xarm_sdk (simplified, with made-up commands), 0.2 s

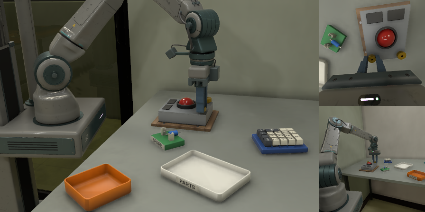R 535 -153 63, 1 0 -100, 24 97 1, 23. Camera 511 -1092 396, -9 94 -33, 100 9 -3
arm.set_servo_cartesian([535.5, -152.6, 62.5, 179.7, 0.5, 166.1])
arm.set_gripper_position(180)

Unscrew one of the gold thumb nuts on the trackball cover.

arm.set_servo_cartesian([535.5, -153.4, 62.4, 180.2, 0.6, 192.1])
arm.set_gripper_position(113)
